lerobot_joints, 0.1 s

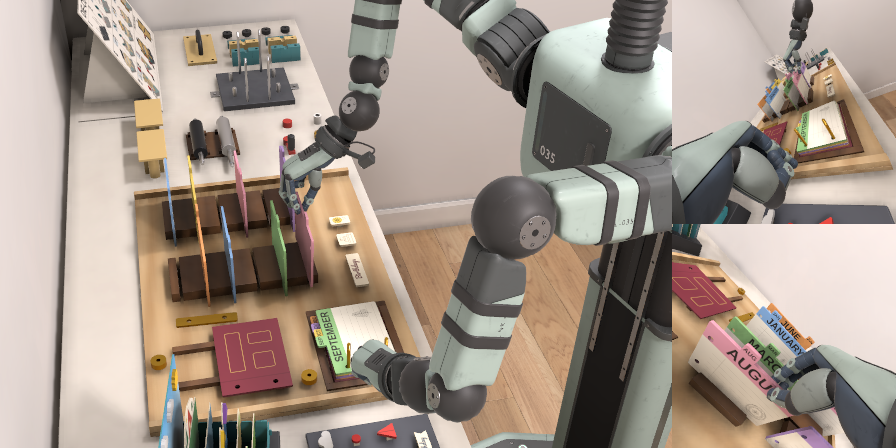R joints 152 60 -38 131 -22 33 -62, 360 -398 122, 11 7 -99, 96 -25 9, 0, tips 13 33 104, 21 44 106, 6 45 105, -8 34 52. L joints 103 -7 -10 92 -65 -1 -55, 423 11 101, -21 -32 -92, -30 92 -25, 0, tips 18 -37 68, 14 -41 105, 5 -36 63, -8 -34 56. Torso joints 814. Base. Camera 905 812 1087, -36 -71 -60, -89 45 1
{"right_j1.pos": 152.4, "right_j2.pos": 59.9, "right_j3.pos": -38.3, "right_j4.pos": 130.8, "right_j5.pos": -21.8, "right_j6.pos": 33.4, "right_j7.pos": -61.8, "right_grip.pos": 0, "right_thumb_x.pos": 12.7, "right_thumb_y.pos": 32.6, "right_thumb_z.pos": 104.1, "right_index_x.pos": 20.6, "right_index_y.pos": 44.4, "right_index_z.pos": 105.6, "right_middle_x.pos": 5.6, "right_middle_y.pos": 44.7, "right_middle_z.pos": 104.7, "right_ring_x.pos": -8.2, "right_ring_y.pos": 34.0, "right_ring_z.pos": 51.8, "left_j1.pos": 103.4, "left_j2.pos": -6.5, "left_j3.pos": -10.0, "left_j4.pos": 91.8, "left_j5.pos": -64.8, "left_j6.pos": -1.1, "left_j7.pos": -55.5, "left_grip.pos": 0, "left_thumb_x.pos": 17.9, "left_thumb_y.pos": -37.1, "left_thumb_z.pos": 67.8, "left_index_x.pos": 14.3, "left_index_y.pos": -40.6, "left_index_z.pos": 104.7, "left_middle_x.pos": 5.3, "left_middle_y.pos": -36.3, "left_middle_z.pos": 62.8, "left_ring_x.pos": -8.2, "left_ring_y.pos": -33.9, "left_ring_z.pos": 56.1, "t1.pos": 814.1, "forward.pos": 0.0, "left.pos": 0.0, "turn_left.pos": 0.0}

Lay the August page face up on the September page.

{"right_j1.pos": 153.3, "right_j2.pos": 46.4, "right_j3.pos": -42.8, "right_j4.pos": 135.2, "right_j5.pos": -27.4, "right_j6.pos": 30.9, "right_j7.pos": -54.4, "right_grip.pos": 0, "right_thumb_x.pos": 14.3, "right_thumb_y.pos": 44.8, "right_thumb_z.pos": 99.6, "right_index_x.pos": 18.7, "right_index_y.pos": 37.6, "right_index_z.pos": 102.9, "right_middle_x.pos": 5.1, "right_middle_y.pos": 39.7, "right_middle_z.pos": 102.5, "right_ring_x.pos": -8.2, "right_ring_y.pos": 34.0, "right_ring_z.pos": 50.8, "left_j1.pos": 103.3, "left_j2.pos": -6.4, "left_j3.pos": -10.0, "left_j4.pos": 91.8, "left_j5.pos": -64.9, "left_j6.pos": -1.1, "left_j7.pos": -55.6, "left_grip.pos": 0, "left_thumb_x.pos": 18.6, "left_thumb_y.pos": -37.0, "left_thumb_z.pos": 68.2, "left_index_x.pos": 13.7, "left_index_y.pos": -40.3, "left_index_z.pos": 104.7, "left_middle_x.pos": 5.4, "left_middle_y.pos": -36.1, "left_middle_z.pos": 63.2, "left_ring_x.pos": -8.0, "left_ring_y.pos": -34.1, "left_ring_z.pos": 55.6, "t1.pos": 814.0, "forward.pos": 0.0, "left.pos": 0.0, "turn_left.pos": 0.0}
